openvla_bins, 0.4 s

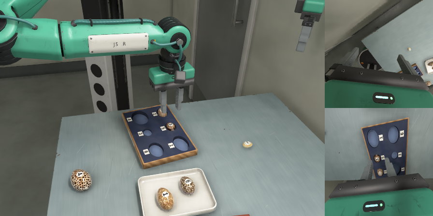R 24 -4 778, 0 82 58, -94 20 -28, 33. L 414 -199 809, 0 82 58, -50 50 -71, 110. Camera 1412, 0 -82 -58

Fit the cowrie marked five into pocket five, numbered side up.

125 134 72 128 128 128 77 128 128 128 128 128 128 255
